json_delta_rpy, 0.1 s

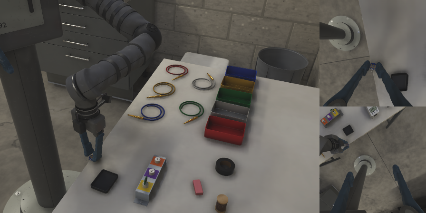R 399 -195 327, 0 0 -100, 16 -99 0, 124. L 489 25 16, 1 0 -100, 98 20 1, 19. Camera 1170 -301 744, -61 53 -59, 64 77 3

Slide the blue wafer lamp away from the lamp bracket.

{"left": {"position": {"x": -0.3, "y": -0.1, "z": 3.1}, "rotation": {"roll": -3.7, "pitch": -1.6, "yaw": -0.9}, "grip": 0.24}}
